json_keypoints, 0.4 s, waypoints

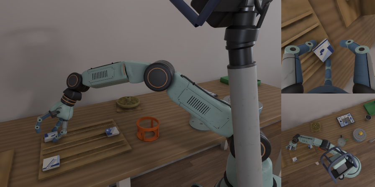R 646 391 822, 22 56 -80, 95 4 29, 71, tips 0 -43 147, 37 22 147, -38 22 147. Base. Camera -61 614 1260, 60 -70 -39, -76 -64 -2
{"arm": {"points": [619.7, 323.9, 917.6, 602.5, 389.2, 808.5, 689.5, 393.3, 835.2], "thumb": [0.0, -43.4, 146.7], "index": [37.4, 21.7, 146.8], "middle": [-38.0, 22.3, 146.8]}, "base": [0.0, 0.0, 0.000]}

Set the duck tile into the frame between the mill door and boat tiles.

{"arm": {"points": [620.0, 323.9, 917.3, 612.2, 389.6, 811.0, 680.5, 392.8, 832.1], "thumb": [0.0, -31.4, 146.7], "index": [27.4, 15.7, 146.8], "middle": [-28.0, 16.3, 146.8]}, "base": [-0.2, 0.1, 0.000]}
